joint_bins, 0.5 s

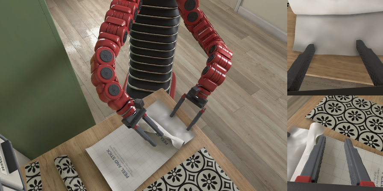R joints -50 28 28 -2 63 -23 88, 745 142 909, 32 75 -57, 92 -39 -1, 36. L joints 18 4 20 27 71 -26 145, 608 230 815, 61 -40 -68, -55 -83 0, 80. Torso joints 656. Camera 1039 149 1595, -56 -11 -82, -19 98 0

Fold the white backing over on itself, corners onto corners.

128 128 128 128 127 128 127 114 139 132 128 133 133 121 146 255 97
